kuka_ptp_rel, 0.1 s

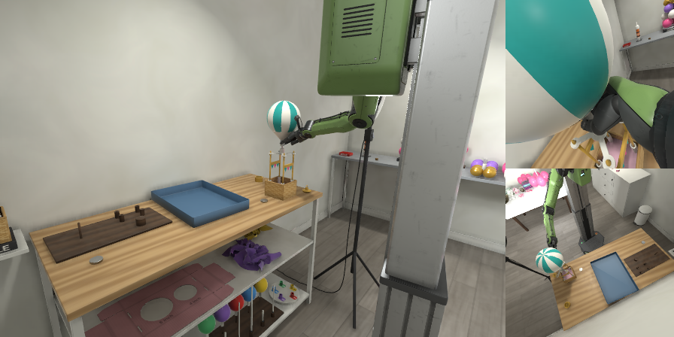R joints 4 48 63 -19 126, 547 -625 306, 85 8 -52, 9 -100 -1, 17, tips 15 28 124, 25 60 126, 6 61 125, -10 43 56. Torso joints 939. Base. Camera -93 656 521, 53 -81 -25, -83 -55 1

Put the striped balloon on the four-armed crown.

PTP_REL {A1 0.77, A2 -0.61, A3 -1.17, A4 0.32, A5 -0.94}
GRIP(2.2)
